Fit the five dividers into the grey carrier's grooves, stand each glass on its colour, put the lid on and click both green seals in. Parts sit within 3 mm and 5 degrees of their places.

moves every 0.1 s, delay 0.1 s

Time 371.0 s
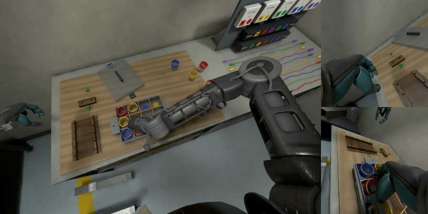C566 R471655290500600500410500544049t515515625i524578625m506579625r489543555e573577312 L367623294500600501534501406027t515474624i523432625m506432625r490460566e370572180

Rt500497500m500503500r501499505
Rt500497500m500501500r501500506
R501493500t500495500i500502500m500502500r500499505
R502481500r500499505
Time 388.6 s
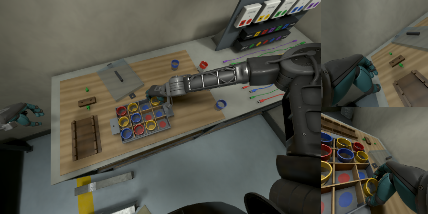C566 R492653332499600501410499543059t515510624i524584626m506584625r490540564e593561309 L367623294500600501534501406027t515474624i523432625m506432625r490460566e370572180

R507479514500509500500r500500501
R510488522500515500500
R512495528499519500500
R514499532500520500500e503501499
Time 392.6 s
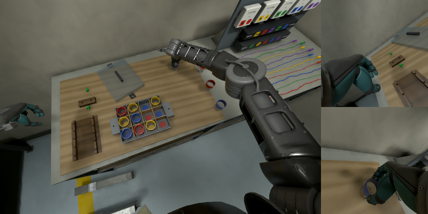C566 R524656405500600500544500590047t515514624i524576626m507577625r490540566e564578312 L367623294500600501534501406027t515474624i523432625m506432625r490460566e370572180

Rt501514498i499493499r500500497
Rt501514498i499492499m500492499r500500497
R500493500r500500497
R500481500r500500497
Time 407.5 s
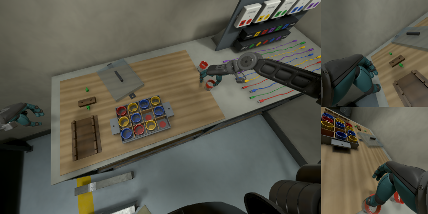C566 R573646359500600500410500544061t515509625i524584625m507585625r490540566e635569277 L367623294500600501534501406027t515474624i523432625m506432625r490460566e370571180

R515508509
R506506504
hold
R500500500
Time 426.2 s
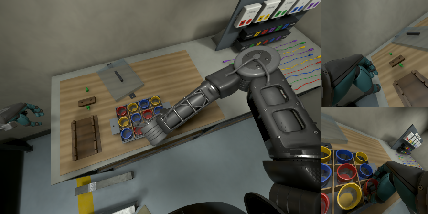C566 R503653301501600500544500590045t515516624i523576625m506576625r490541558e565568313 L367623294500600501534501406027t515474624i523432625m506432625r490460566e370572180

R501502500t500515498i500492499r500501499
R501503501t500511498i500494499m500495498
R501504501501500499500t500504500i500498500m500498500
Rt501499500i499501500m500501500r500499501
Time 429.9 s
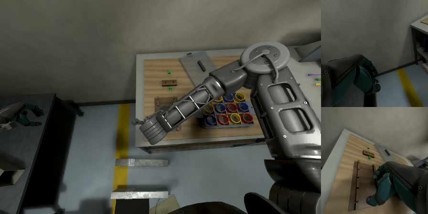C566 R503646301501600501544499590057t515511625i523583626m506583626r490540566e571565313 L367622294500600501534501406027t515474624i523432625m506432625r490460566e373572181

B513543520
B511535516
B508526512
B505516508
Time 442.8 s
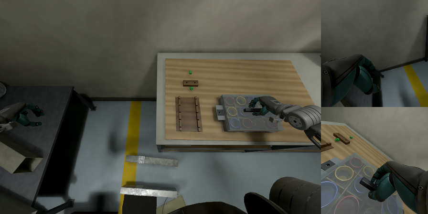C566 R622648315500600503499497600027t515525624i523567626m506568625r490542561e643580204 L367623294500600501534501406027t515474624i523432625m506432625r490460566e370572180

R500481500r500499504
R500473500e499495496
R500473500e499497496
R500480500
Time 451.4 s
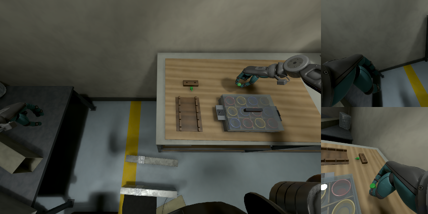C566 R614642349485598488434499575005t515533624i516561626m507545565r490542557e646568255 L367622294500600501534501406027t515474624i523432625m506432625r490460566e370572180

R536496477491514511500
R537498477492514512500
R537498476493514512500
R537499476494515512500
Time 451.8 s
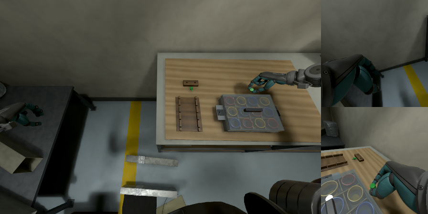C566 R628640340466592482450499587005t515533624i516561626m507545565r490542557e648568246 L367622294500600501534501406027t515474624i523432625m506432625r490460566e370572180

R536500476494514512500
R536501475494514513500
R536501475495514513500e501508481
R537501475496515513500e501514480
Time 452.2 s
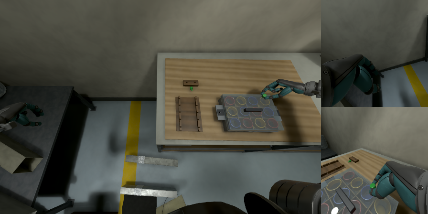C566 R639640331449584483466499594005t515533624i516561626m507545565r490542557e649568240 L367622294500600501534501406027t515474624i523432625m506432625r490460566e370572180

R536503475497514513500e499521479
R536504475497514514500e497525480
R536505475498514514500e496527483
R532506477498514513500e495526485
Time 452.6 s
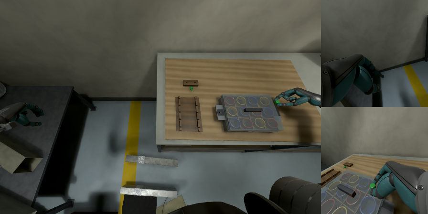C566 R653641322432573491486499599005t515533624i516561626m507545565r490542557e649576232 L367622294500600501534501406027t515474624i523432625m506432625r490460566e370572180

R525507481498513512500e495524489
R518510487498509509500e494522495
R513514491e494520501
R508518495500501501500e494520505
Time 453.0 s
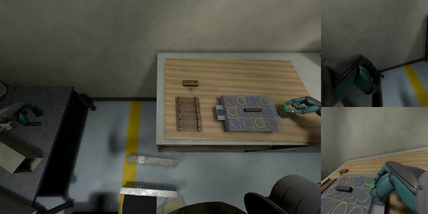C566 R662644315421562501501500600005t515533624i516561626m507545565r490542557e647586228 L367623294500600501534501406027t515474624i523432625m506432625r490460566e370572180

R504520497e494519506
R501517499e495515505
hold
hold
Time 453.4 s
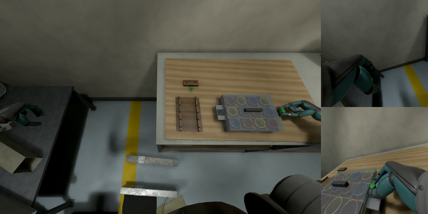C566 R664651314421561501502500600005t515533624i516561626m507545565r490542557e644594230 L367622294500600501534501406027t515474624i523432625m506432625r490460566e370572180

R501500500
hold
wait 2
R501501500501500499500
R501503501501500498500
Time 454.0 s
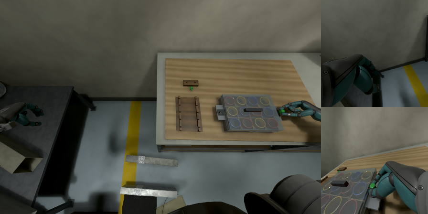C566 R664651314421562501501500600005t515533624i516561626m507545565r490542557e644594230 L367622294500600501534501406027t515474624i523432625m506432625r490460566e370572180

R501505501502500498500e497507500
R500505501e496510501
R500505500e496510501
R500504500e497507501
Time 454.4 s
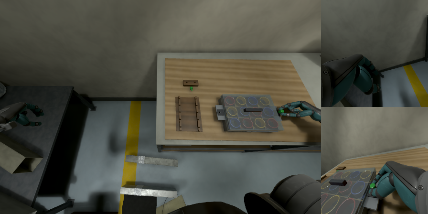C566 R664653315422563502501498600005t515533624i516561626m507545565r490542557e643597231 L367622294500600501534501406027t515474624i523432625m506432625r490460566e370572180

R500504500e497507501
R500504500e497507502
R500505500e497506503
R500505500e497506503
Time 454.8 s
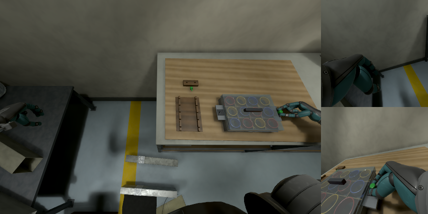C566 R664654315422563502501498600005t515533624i516561626m507545565r490542557e642600232 L367622294500600501534501406027t515474624i523432625m506432625r490460566e370572180

R500505499e497506502
hold
hold
hold
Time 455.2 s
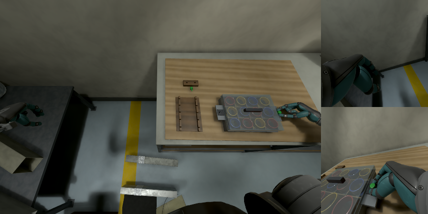C566 R664656315422563503501498600005t515533624i516562626m507545565r490542557e641601232 L367623294500600501534501406027t515474624i523432625m506432625r490460566e370572180

hold
hold
Rt500504499i501495499
R500498500t500501500i500499500
R500490500t500498500i500502500
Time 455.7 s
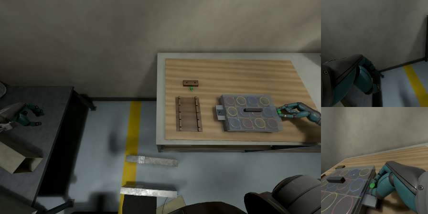C566 R664656315422563502501498600005t515533624i516562626m507545565r490542557e641601232 L367623294500600501534501406027t515474624i523432625m506432625r490460566e370572180

R500482500t500496500i499503500
R500481501500500497500t500493500i499507500m500500501r500499501
R500486502500500494500i499505499m500500502r500499505
R499493503500500492500i500503499m500497505r500499505
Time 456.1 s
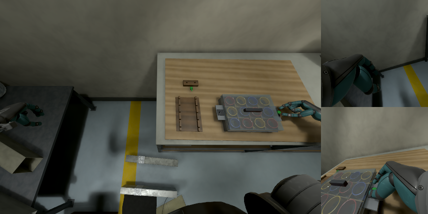C566 R664650315425566502501498600015t515527624i515568626m507545566r490541559e642598228 L367623294500600501534501406027t515474624i523432625m506432625r490460566e370572180

R499497502500500491500m500498505r500499506
R498498502499500491500m500500503r500499504
R499498502499500490500m500500502
R499498503500500490500i500499500m500500502
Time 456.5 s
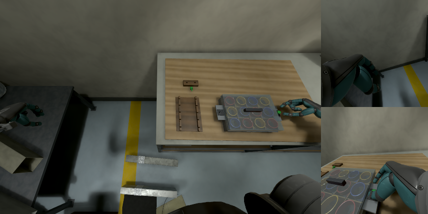C566 R664649316434575502501499600015t515526624i515569625m507543570r490540565e643596224 L367623294500600501534501406027t515474624i523432625m506432625r490460566e370572180

R499499502500500490500m500500502r500500501
R498500502500501490500m500500502
R498500502499501490500
R498499502499500490500m500501502
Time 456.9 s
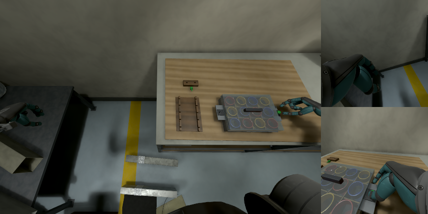C566 R664649317445584502502499600015t515525624i515568625m507542573r490540566e643594219 L367623294500600501534501406027t515474624i523432625m506432625r490460566e370572180

R499499503500500490500
R498499503500500491500
R498499502500500491500
R498499502499500490500
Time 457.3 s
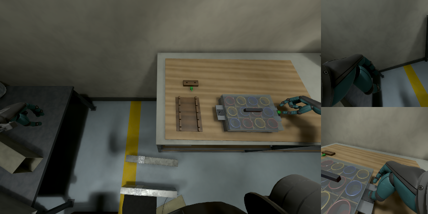C566 R664649318457590502501499600015t515525624i515568625m507543574r490540566e644591216 L367623294500600501534501406027t515474624i523432625m506432625r490460566e370572180

R499499502499500490500
R499500502499500490500
R498500502500500490500
R498500502500500490500
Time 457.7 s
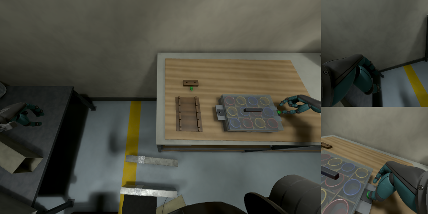C566 R664649319470595501501500600015t515525624i515568625m507543574r490540566e644588214 L367623294500600501534501406027t515474624i523432625m506432625r490460566e370572180

R498499502500500490500
R498499503499500490500
R498499503499500490500
R498500503500500490500
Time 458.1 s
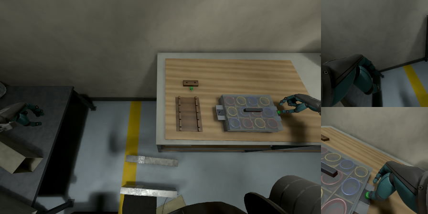C566 R663649319482598500501500600015t515525624i515568625m507543574r490540566e645585213 L367623294500600501534501406027t515474624i523432625m506432625r490460566e370572180

R498500502500500490500
R498500501500500490500
R498501502500500491500
R499505502500500494500
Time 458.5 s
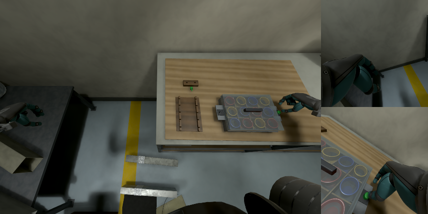C566 R663649320496600500501500600015t515525624i515568625m507543574r490540566e645581212 L367623294500600501534501406027t515474624i523432625m506432625r490460566e370572180

R499509501500500497500
R500509500
R500507500
R499508499
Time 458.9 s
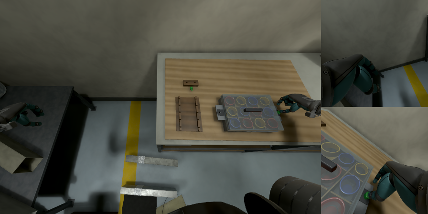C566 R663652321500600500501500600016t515525624i515568625m507543574r490540566e646580212 L367623294500600501534501406027t515474624i523432625m506432625r490460566e370572180

R499511498
R498516496
R498519495
R497519495
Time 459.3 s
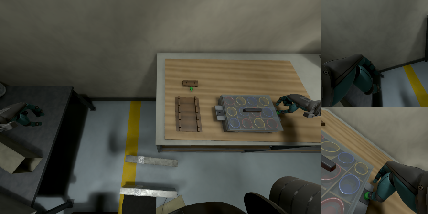C566 R663652321500600500501500600017t516524624i515568625m507543574r490540566e645580212 L368623294500600501534501406027t515474624i523432625m506432625r490460566e370572180

R497518495t499503500
R497512496t499503501
R498504497t499504501
R499497498
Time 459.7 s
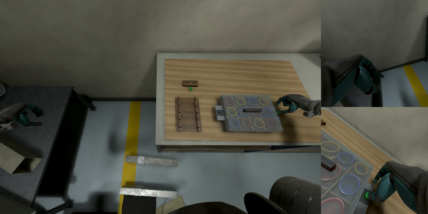C566 R663652321500600499501501600016t514525624i515568625m507543574r490540566e646579213 L367623294500600501534501406027t515474624i523432625m506432625r490460566e370572180

R500492499
R500491501
Rt501499500
Rt501498500
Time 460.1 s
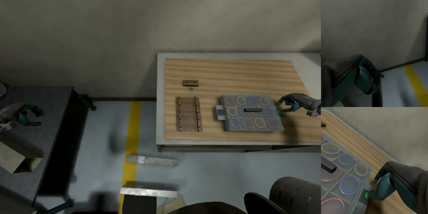C566 R663650321500600500501500600014t514527625i515568625m507543574r490540566e646579212 L367623294500600501534501406027t515474624i523432625m506432625r490460566e370572180

hold
hold
R496489502t500499500i500501500
R490479504500498500500e500498499
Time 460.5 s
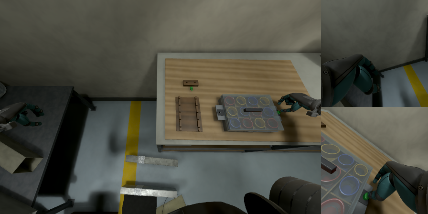C566 R663649321500600500501500600016t515525625i515569625m507543574r490540566e646578212 L367623294500600501534501406027t515474624i523432625m506432625r490460566e370572180

R479480509499492501500
R469489513499485503500
R460495518499480504500
R455497519500479504500
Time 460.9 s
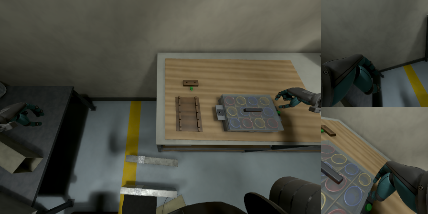C566 R651643325497600499484501599017t515525625i515569625m507544574r490540566e647579216 L367623294500600501534501406027t515474624i523432625m506432625r490460566e370572180

R453499520499479503500
R452500520499480503500e503505528
R453500521499480503500
R453501520499479503500
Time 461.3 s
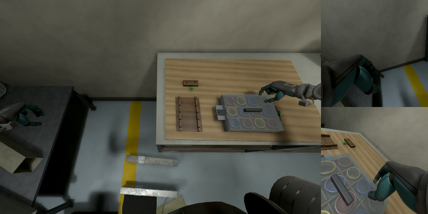C566 R635642332494600497460500592017t515525625i515569625m507544574r490540566e648579223 L367623294500600501534501406027t515474624i523432625m506432625r490460566e370572180

R453502520498479503500
R453502520498480503500
R452502520498480503500
R452502520498480503500
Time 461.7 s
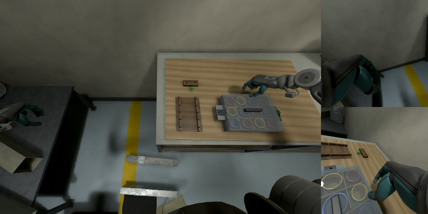C566 R613643341491599492433500574017t515525625i515569625m507544574r490540566e648577243 L367623294500600501534501406027t515474624i523432625m506432625r490460566e370572180

R453503521497479502500
R453503521497479502500
R452504521497479502500
R451505520497480502500e476484555 Le501500500
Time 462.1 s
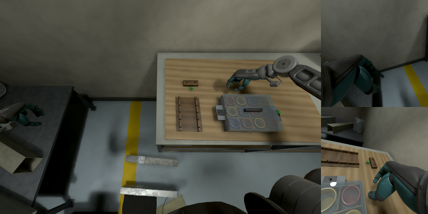C566 R597644347492599486416501555017t515525625i515569625m507544574r490540566e644571259 L367623294500600501534501406027t515474624i523432625m506432625r490460566e370572180

R451506520497480502500e471491554 Le501500500
R451506519497480502500
R450506520497480501500
R451507520497480501500
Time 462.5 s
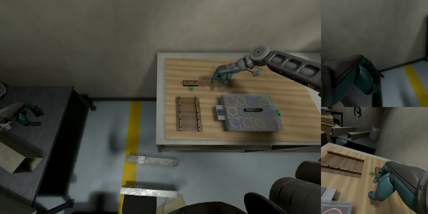C566 R578646355494598479404500530017t515525625i515569625m507544574r490540566e633566280 L367622294500600501534501406027t515474624i523432625m506432625r490460566e370571180

R451508520497479501500e450511545
R453509519497480500500e447517541
R459510516497481500500e447520534
R468511513498484500500e452519526
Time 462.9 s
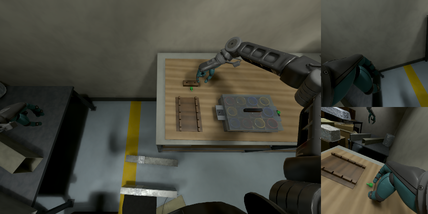C566 R559650363500597474400500502017t515525625i515569625m507544574r490540566e613570299 L367623294500600501534501406027t515474624i523432625m506432625r490460566e370571180

R479514508499490500500e465517516
R486518505e478518508
R494521502e487517504
R498520501500500500500e490515501
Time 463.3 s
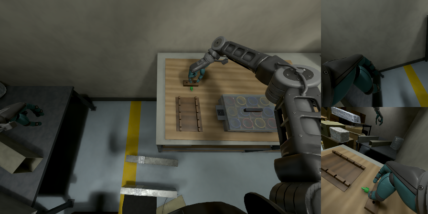C566 R551655366503596472401500489017t515525625i515569625m507544574r490540566e598578306 L367622294500600501534501406027t515474624i523432625m506432625r490460566e370571180

R500513501
hold
hold
hold
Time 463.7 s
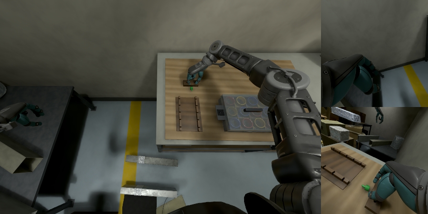C566 R551660366503596472401500489017t515525625i515569625m507544574r490540566e595582307 L367623294500600501534501406027t515474624i523432625m506432625r490460566e370571180

hold
hold
R499507493500501500500t500504499i500498500
R498514487499502500500t501509498i501494499m500500498r500500498
R499520487499502500500t500505500i500496500m499500500r500501500
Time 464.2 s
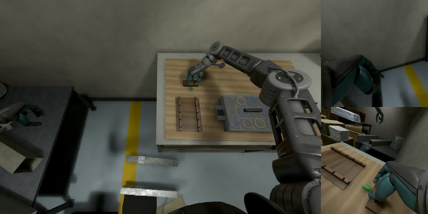C566 R550662364503596472400500490014t515527624i515568625m507544574r490540566e596582306 L367623294500600501534501406027t515474624i523432625m506432625r490460566e370571180

R500518494i500497500r500500501
R500512499t499501501i499498501r500500501
Rt500503500i500496500
Rt500505500i500495500
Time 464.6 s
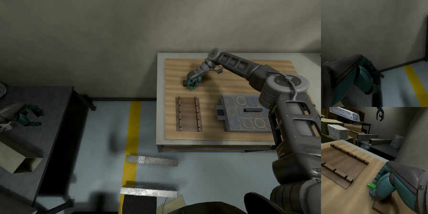C566 R550668362502596472400500491007t515531625i515564626m506543574r490540566e597585305 L367623294500600501534501406027t515474624i523432625m506432625r490460566e370571180

Rt500505500i501494500
Rt500503499i500496499
Rt500508497i501491497m500500498r500500498
Rt501514495i502486495m500500497r500500497
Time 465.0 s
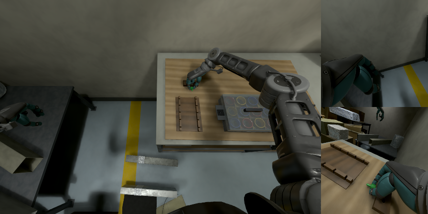C566 R550667362502596472400500491005t515533625i515561626m506544574r490540566e597585305 L367623294500600501534501406027t515474624i523432625m506432625r490460566e370571180

Ri502487495r500500497
Rt502515495i503486495m500500497r500500497
Ri502486495m500500497r500500497
Rm500500497r500500497e501507499
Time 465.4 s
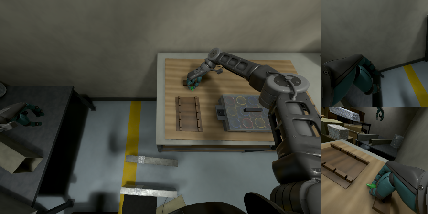C566 R550668362502596472400500491004t515534624i516560625m506544570r490540562e597585305 L367623294500600501534501406027t515474624i523432625m506432625r490460566e370571180

Rm500500497r500500497e503512496
R500501499e504515494
Rm500500497r500501497e502515495
Re501514495
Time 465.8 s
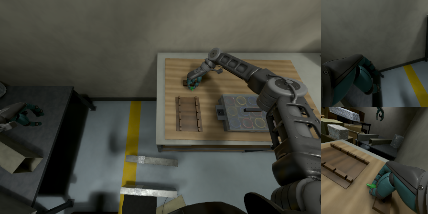C566 R550667362502596472400500491004t515534624i516560625m506544567r490541559e598589304 L367623294500600501534501406027t515474624i523432625m506432625r490460566e370571180

Rm500500497e500514495
Rm500500497r500501499e499515495
R500501499e499516494
R500501499499500500500e496516495
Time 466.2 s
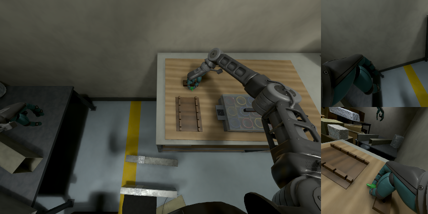C566 R550667362503596472400500491004t515534624i516560625m506544563r490542556e599594301 L367623294500600501534501406027t515474624i523432625m506432625r490460566e370571180

Re495516495
Re495515495
Re495515494
R499501499e494515494
